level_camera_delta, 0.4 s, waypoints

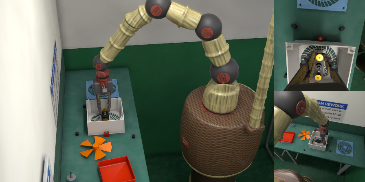R -167 1281 1620, 0 100 0, 97 0 23, 30. Base. Camera 1344, 0 59 81, 100 0 0

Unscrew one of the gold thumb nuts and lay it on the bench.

R500502501500607500500 B500500500
